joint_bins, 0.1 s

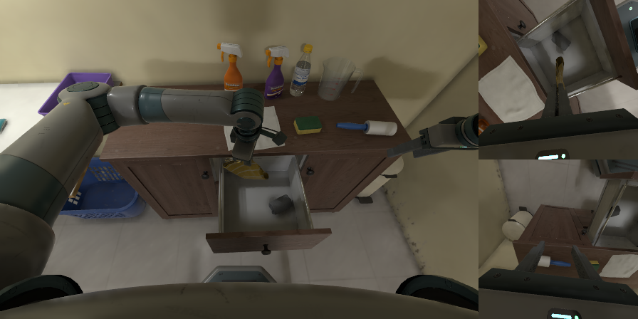R joints 41 90 -52 125 73 -61 -142, 486 -488 940, 36 6 -93, -2 100 6, 70. L joints 73 15 -89 112 65 -91 -11, 505 -31 870, 14 -4 -99, -94 30 -14, 3. Torso joints 731. Base. Head 0 56. Camera 126 -3 1444, 56 0 -83, 0 -100 0

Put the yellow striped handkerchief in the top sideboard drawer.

128 128 128 128 128 128 128 139 125 128 125 128 120 130 129 0 128 128 128 128 128 128
